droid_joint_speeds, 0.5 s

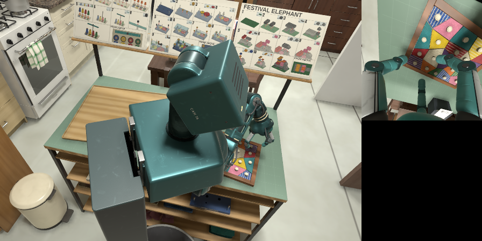R joints -38 41 91 -46 -113 -125, 515 241 139, 6 0 -100, -74 67 -5, 70, tips 0 -43 151, 38 22 151, -38 22 151. Torso joints 632. Base. Camera -100 -290 965, 28 65 -71, 94 -32 8

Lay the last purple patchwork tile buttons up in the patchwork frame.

done
